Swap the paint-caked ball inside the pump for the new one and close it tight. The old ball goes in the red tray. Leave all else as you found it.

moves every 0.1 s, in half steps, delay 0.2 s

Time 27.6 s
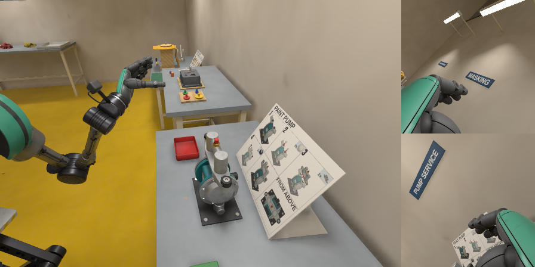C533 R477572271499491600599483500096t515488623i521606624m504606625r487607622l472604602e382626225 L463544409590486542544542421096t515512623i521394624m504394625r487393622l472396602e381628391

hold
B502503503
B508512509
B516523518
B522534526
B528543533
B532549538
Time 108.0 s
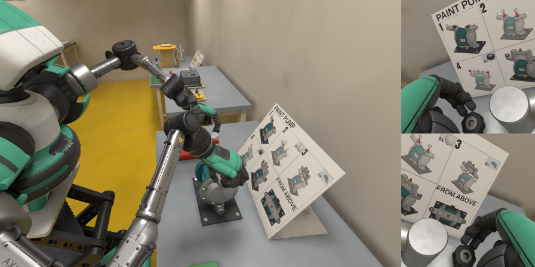C533 R515604352502599514599500489039t515520624i523573625m507574625r490540566l479539560e462583271 L504602407507599488412500453039t515480625i524426626m506426626r490460566l479461560e425544467

hold
hold
R515498497 L513498506
R529498499 L523498517
R530498516 L514500533
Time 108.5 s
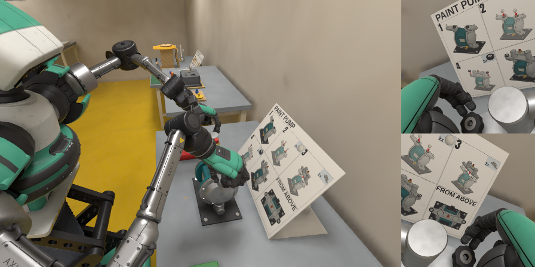C533 R515604352502599514599500489039t515520624i523573625m507574625r490540566l479539560e462583271 L505602407507599488412500453039t515480625i524426626m506426626r490460566l479461560e425544466

R517500532 L492500545
R475500536t502510499e511500518 L457502523t499493499
R438502527t502511499e502502500 L433500488t499493499e472494519
R447500498t501504500 L458498466t500498500e498488498
R481498472t500500501 L501496462e522488482
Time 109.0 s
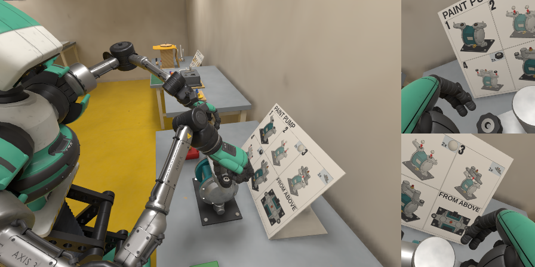C533 R515604358501599514599500489040t515519624i523573625m507574625r490540566l479539560e464583275 L502602412507599487412500453039t515480624i524426626m506426626r490460566l479461560e419545471

R498500455m498494499 L524498458t500501500i500502499
R497500449t500499500m497489498 L524498449t500501500i501505499
R486500446m497487497 L512498447i501508499
R483500450i499494499m499489497 L506498454i500507499m500504499
R522498469i498490499m500497499 L530498491i500502500m500508498
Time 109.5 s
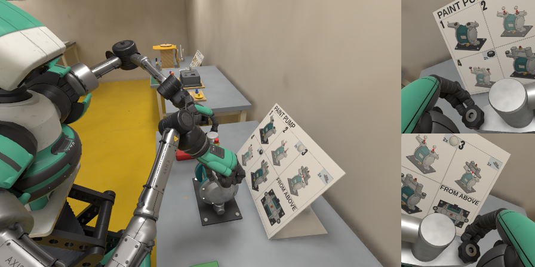C533 R512604351502599514599500489043t515520625i525580626m506577626r490540566l479539560e460583267 L503602404506599488412500452042t515480624i524424625m506421627r490460566l479461560e427543465

R563498491i499491499m500502501 L553498530i500499500m500510497e507502493
R556500518i500499500m501504501 L537500543
R520502536 L500502535m500500501
R497500538i500502500 L479500527m500498501
R497498536t505502500 L480500531
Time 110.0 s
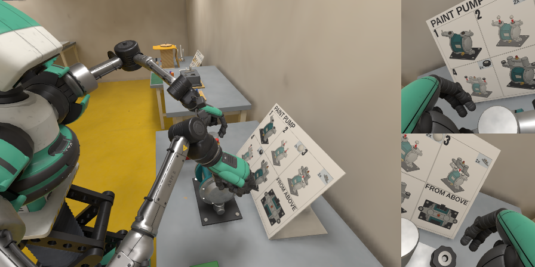C533 R519604347501599513599501489038t512519624i523572625m506573625r490540566l479539560e461583269 L510602405506599487412500453039t518482625i524427625m506429624r490460566l479461560e427544464

R510498536t508503500i500501500 L487500540t494496499
R511500539t510506500 L488502543t493494499
R475500534t510510500 L462502517t494492499
R437500521t506510499 L436502482t498496500
R446498494t499502500e493500484 L456498461t501500500e498490498
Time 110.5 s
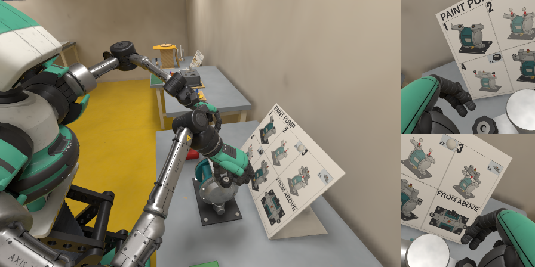C533 R519604356501599514599500489042t516517624i523574625m507574625r490540566l479539560e464584276 L505602414507599488412500453039t514480624i524426625m506426625r490460566l479461560e420545471

R483498470t496499500 L499496461t502502500
R500500455m498493499 L524498458t502502500
R497500449t498498500m497489498 L526498450i502505500
R486500446m497487498 L512498447i501508500
R483500450m498489497 L506496454i500507499
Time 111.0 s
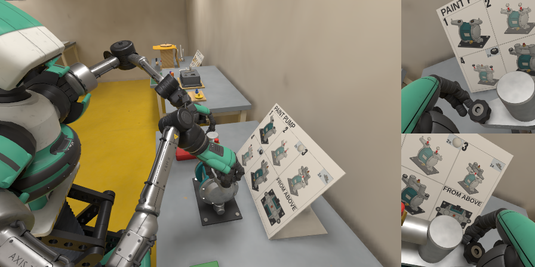C533 R512604353502599514599499489044t515521624i524577626m508582627r490540566l479539560e461583269 L502603407507599488412500452042t514480624i523420626m506425625r490460566l479461560e425544467

R522498469i498491499m500497499 L530496491i500502500m501508499
R562498493i499491499m501502500 L553498530i500499500m500510498e507502493
R556500518i500498500m501504501 L537502543
R520502534i500501500 L502502533m499500500
R499500536m500502501 L481500527m500498500
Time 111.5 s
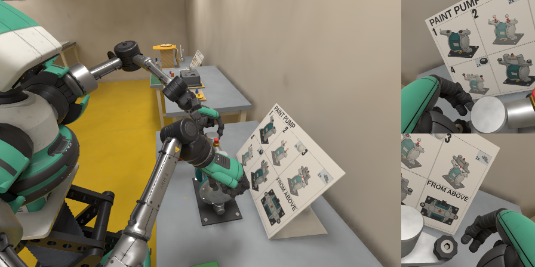C533 R518604345501599514599500489037t515520624i523572625m506571624r490540566l479539560e460583268 L510602404506599488412500453038t515480624i524427625m507427625r490460566l479461560e428544463

R497496536 L480498529t495497500
R507498538t508504500 L487500540t494495500m500499500
R511500539t509507500 L488502543t494494499
R475500534t509510500e508500514 L460502517t495492499
R439500521t505510500e500502498 L436500482t499496499
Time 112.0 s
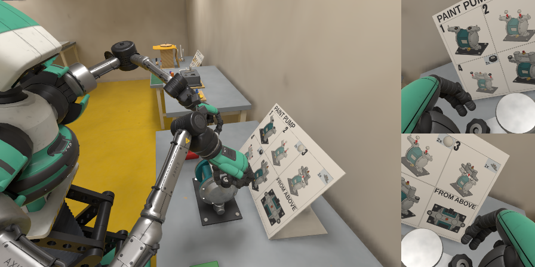C533 R519604354501599514599500489046t512512624i523574625m506574625r490540566l479539560e464584275 L506602411507599488412500453043t516485625i524427625m506426625r490460566l479461560e422545469

R448498494t500502500 L458498464t501500500
R481498472t497498500 L499496461t502502500e524488478
R498500457m499493498 L524498458e536486468
R497500449m498489497 L524498449
R486502444m497487497 L512498447i501508499
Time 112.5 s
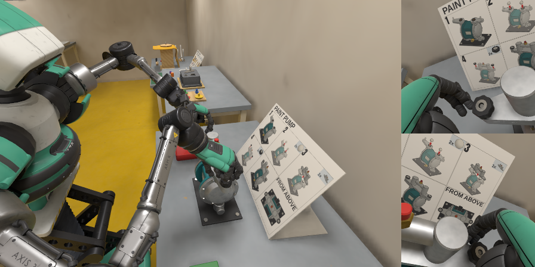C533 R511604356502599514599499489042t516521624i523574625m508583627r490540566l479539560e462583272 L500602409507599488412500452041t514479624i522421626m506426625r490460566l479461560e423544468

R483500448i499495500m498488497 L506498454i500507499m501503500
R522498468i498490500m499496500 L530498489m501508499
R565496492i499491500m500502501 L554498526i500499500m501511498
R556498518i500498500 L539500544m500505499e495502507
R520502536i500501500m501503501 L502504535m499500500
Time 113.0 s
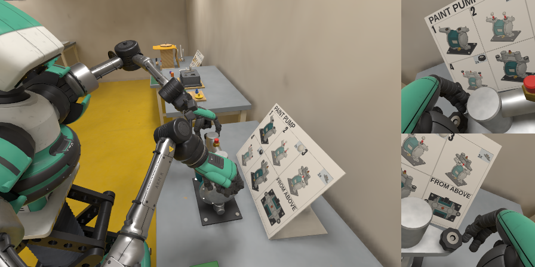C533 R514604345502599514599500489037t515520624i523573625m506570624r490540566l479539560e459583266 L507602401506599488412500453038t515480624i524428625m506425625r490460566l479461560e429544463

R497500538 L479500527m500498500
R497496536 L479500529t494497500
R507498538t509502501 L485502540t491497500m500499500
R508498544t513503501e515494529 L485502546t492495500
R472500544t519506502 L460502521t493492499
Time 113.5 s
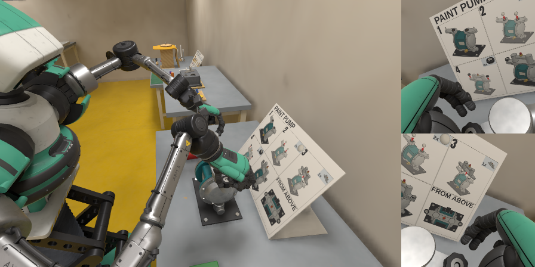C533 R519604351501599513599500489042t504517623i523573626m506573625r490540566l479539560e463584273 L507602408507599488412500453043t519485625i524426625m506426625r490460566l479461560e424545468

R439500534t520512501 L435502486t498495499
R449502499t504505500 L460500464t502500500
R483496470t496500500 L501496462e524490478
R501500462t494498500 L521498463e531490473
R503500462m497492498 L521498463t501501500e527492477
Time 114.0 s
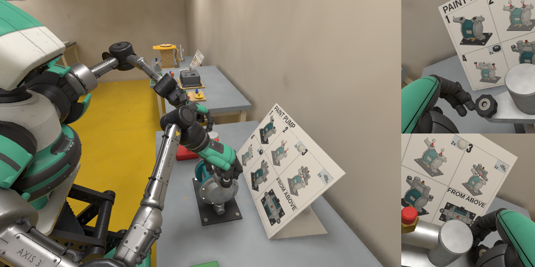C533 R511604358502599514599499490040t521522625i523573626m508580627r490540566l479539560e463584274 L498603410507599488412500452038t513479624i523425625m506426625r490460566l479461560e421545470

R512500470m497489498 L521498475i502505500
R521498484m497487497 L519496495i501507500
R515498495m498490497 L513496505i500506500m501501500
R506498501m499499500 Li500501500
Rm501503501 Li500499500
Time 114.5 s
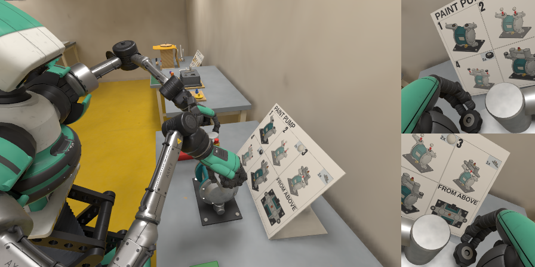C533 R514604351501599514599500489038t515520625i523574626m506571625r490540566l479539560e462584271 L504602406506599488412500453038t514480624i524427625m506426625r490460566l479461560e425544466

R502500500m501504502
hold
Rm500502500
hold
L498498502
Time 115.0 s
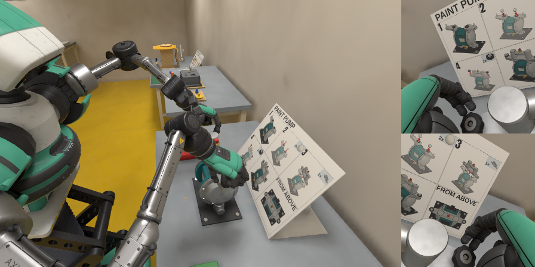C533 R515604352502599514599500489039t515520625i523574626m506573626r490540566l479539560e462584271 L505602406507599488412500453038t514480624i524427625m507426625r490460566l479461560e425544467

hold
R498498500
hold
hold
R514500499 L513500506
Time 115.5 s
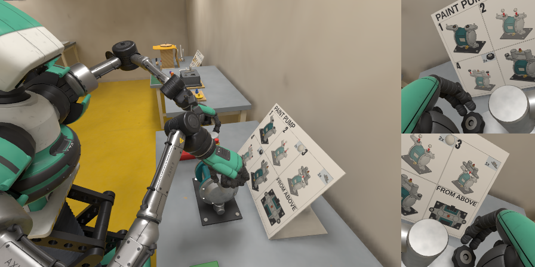C533 R515604352502599514599500489039t515520625i523574626m506574625r490540566l479539560e462584271 L504602407507599488412500453038t514480624i524427625m507426625r490460566l479461560e425544467

R529500499 L523500517
R530498516 L512500533
R517498532t500504499 L492500543
R475500536t503509499e509498520 L457502523t498493499e464498528
R438502527t503510499 L433502488t500495500e470494521
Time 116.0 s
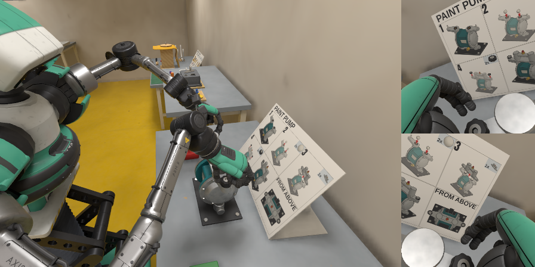C533 R519604353501599514599500489048t512511625i523574626m506574625r490540566l479539560e464584275 L506602411506599488412500453044t515486625i524427625m507426625r490460566l479461560e422546469

R447500498t501504500 L457498468t500499500e498494500
R483498472t500500501 L501496464e524496482
R501500464t499498500m499492499 L521498461e531490473
R503502464m497490498 L519498463e526494478
R512502470m497488498 L519496477i502507499e517500487
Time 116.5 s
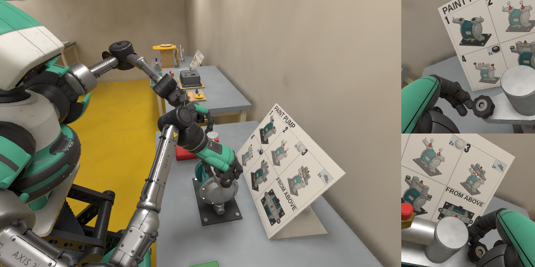C533 R511603357502599514599499490042t515521625i523574626m509582627r490540566l479539560e463584273 L500602409507599488412500452041t515480624i522422626m507426625r490460566l479461560e422544469

R519498483m497486497 L519496497i501509499e507502495
R514498492m498489497 L513498505i500507499
R506498501m499498499 Li500502500m500502500
Rm501504501 Li500498500m500501500
Rm501505502
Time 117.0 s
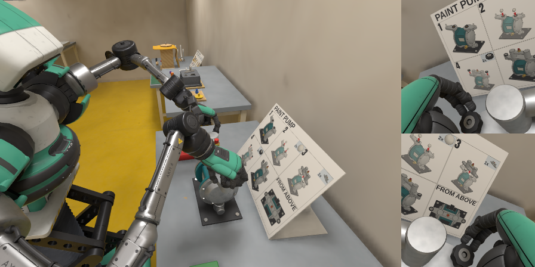C533 R514604351502599514599500489036t515520624i523574626m505569624r490540566l479539560e462583271 L504602406506599488412500453037t515480624i524429625m507426625r490460566l479461560e425544466

hold
hold
Rt500505500i500494500m500494500 L498498500500502500500t500495500i499505500m500506500
R500498500500502500500t500511500i500488500m500489500 Lt500489500i499511500m500511500
R500500500500504500500t500511501m500489500 L500498500500504500500t500488500m500511500
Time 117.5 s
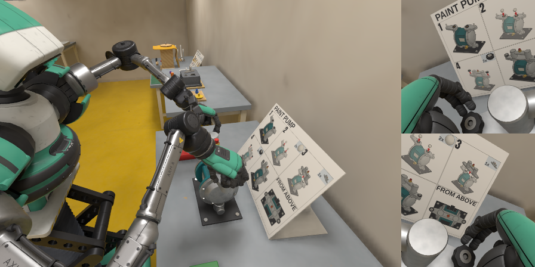C533 R514604352502599514599500489039t515520624i523574626m506573626r490540566l479539560e462583271 L504602406507599488412500453038t515480624i524426625m507427625r490460566l479461560e425544467

R500500500500510500500t500504500i500498499m500499499 L500498500500512500500t501498499i500499500m500502499
R496500501500526500500t502515495i499493497m500494496r500500499l500500498 L498500500500536502500t502482494i499505498m499507496r500500498l500499498
R496500501500546500500t504531487i498485494m500486492r500500497 L498502500500562502500t504467486i498513495m499515492r500500497l500500497
R498500502500560500500t506540480i497477492m499479490l501500497e523498551 L500502500500578502500t504461482i498520493m499520491l501500497e464516530
R498498502500564500500t508538482r500500497e527476550 L500502500500586502500t501463482i498520493r500500497l501500497
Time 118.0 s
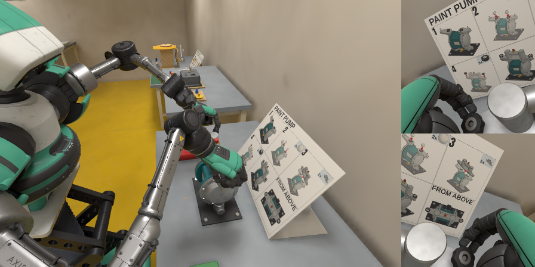C533 R515604352503599514597500475026t513527624i524568625m506568625r490540565l479539559e464584276 L504602407504599487404499470026t517472624i524431625m506431625r490459565l479461559e421546470

R498498502500562500500t512539482i496477492m498476490r500500497l501501497e529440540 L500500498500586502500t499462482i497522493m500521492r500500497
R496496499500556500500t515538482m499475489e527412529 L499500496498576502500t497462482m500520492l500500497
R496496497500536500500t517538482r500500497l500500498e517432517 L497500495498548500500m500519492r500500497l500500498
R498496498500516500500r500500497l500500498 Lt494461481m500517493l500500498
Rt519538481i495478491m499477489l500500498 Lr500499497l500499498
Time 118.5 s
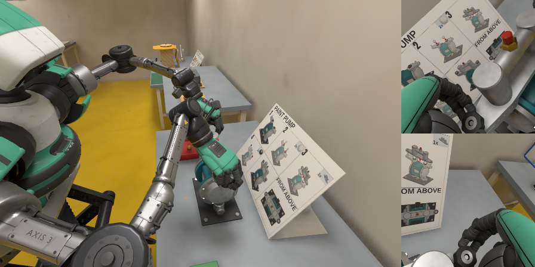C533 R515604352510599510572500430021t506530622i526565625m506567625r491540561l479540555e470571284 L505602407495599487407500538023t523472624i522432625m505435624r491460560l479461555e417550474

Lt492461481
Rt516530488i495483494m498482493r500501499l500500499 Lt497470488i500517495m501513495
R500494502t505511498i497494499m498494498r500501500 L495500495t497489497i500506498m501505498r500500501l500500501
Rt499500500i499500500m499500500r500500501l500500501e502486502 Lt500501500i500499500m500499500r500501501l500501501
R498492500t500499500i500501500m500501500 L495498495t499501500
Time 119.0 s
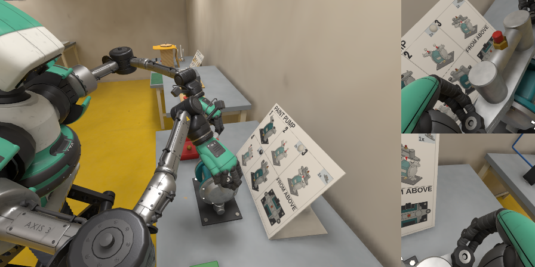C533 R515604352510599510569500428022t506529623i526566626m507567626r491541558l479540553e470570284 L505602407495599487409501541024t524472624i522431625m505435624r491459557l479460552e417551474

R498492500t501498500i500502500m501501500e500480498 L495496495t499502500i500498500m500498500
R498494500i500502499m500502499e500480498 Lt500502500i500498500m500499500
R500492500t503494500i500505499m500505499r500500501l500500501e500480498 L496494499t499507500i500494500m500495500r500500501l500500501
R498486500t507489501i499509499m499509499r500500503l500500502e500482498 L498486500t496508500i501493500m501492500r500500503l500500502
R498474498t508490501i498508500m499507500r500500504l500500503e500474498 L498474502t494507500i501496500m502492500r500500504l500499504
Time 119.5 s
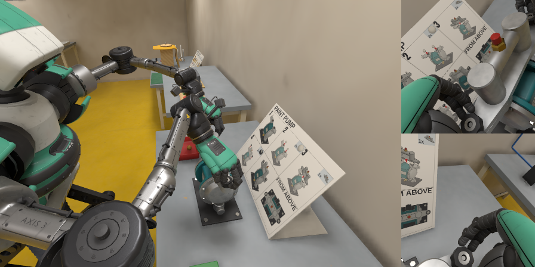C533 R515603352510599510569500428030t506525623i526569625m507571625r491540559l479540554e470565284 L505601407494599487409500542032t523476624i522428625m504430625r491460559l479461553e417550474

R496458489498496498500t506495501i498504500m499502500r499500504l500500503e496456487 L493456507500500498500t494503500i502500500m502496500r500501503
R492442478499490496500t503500501r499500504e487438469 L485442517501498496500t496501500m501500500r499500502l500500503
R485432461498480491500i499499500r500500502l500500502e472426444 L473434534499498492500r499500502
R480430445497470485500t501501500r500500502e456438419 L463432548496496487500t498500500r500500502
R475436428493458480500e438470393 L450440560497496483500r500500502l501500501
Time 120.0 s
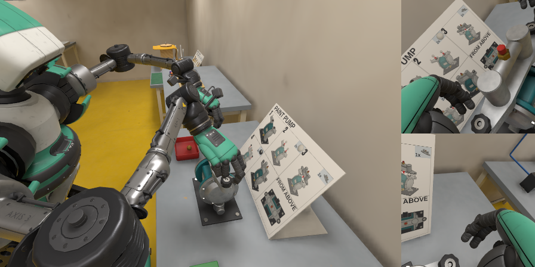C533 R514591348513599509574497433044t514517624i524577625m506576625r490540565l478540558e468552277 L502590410498599487409504541043t516482624i524424625m506424625r490460563l478461558e412548476

R472446420494452479500t501500500e422498382 L443450567496496479500r500500502l501500501
R474454422494454479500l501499501e413510388 L448458564496496479500
R476464432493460480500e413522409 L453466556497496483500l500500501
R483472450494470487500e431524434 L468476543498496489500
R492482468498480491500 L480484529499498494500
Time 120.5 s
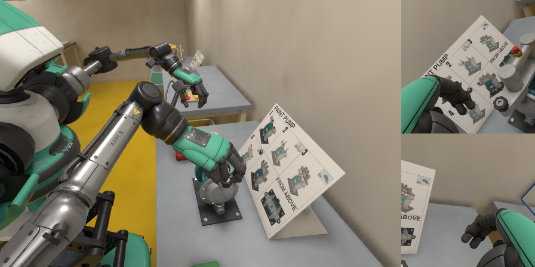C533 R507577329527595512592478467043t515518624i524576625m506576625r490540566l479539559e448551250 L489577426516597484409521537043t515482624i524425625m506424625r490460566l479461559e388553485

R497494483 L491494515
L497498506500500500500
R500500500500500500500
L500500500
hold
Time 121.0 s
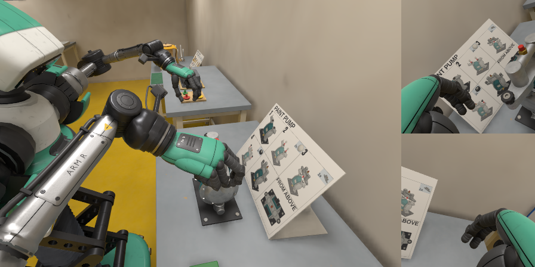C533 R506575325530594514593474476043t515518624i524576625m506576625r490540566l479539559e441553244 L486575430520597484410524536043t515482624i524425625m506424625r490460566l479461560e383555485

hold
hold
hold
hold
hold
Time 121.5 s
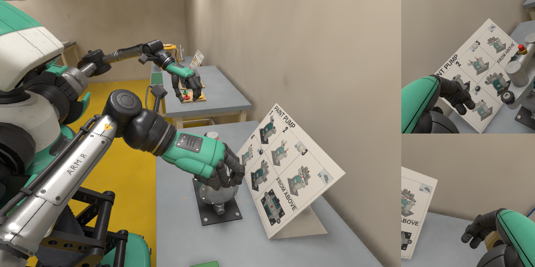C533 R506575325530594514593474476043t515518624i524576625m506576625r490540566l479539559e441553244 L486575430519597484410524536043t515482624i524425625m506424625r490460566l479461560e383555485

hold
hold
hold
hold
hold
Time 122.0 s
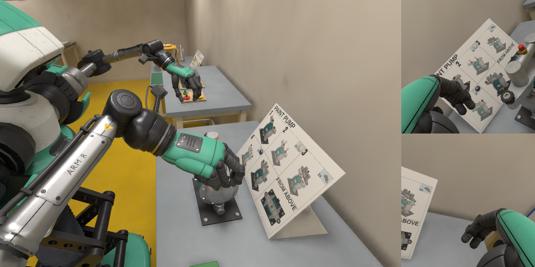C533 R506575325530594514593474476043t515518624i524576625m506576625r490540566l479539559e441553244 L486575430519597484410524536043t515482624i524425625m506424625r490460566l479461560e383555485

done
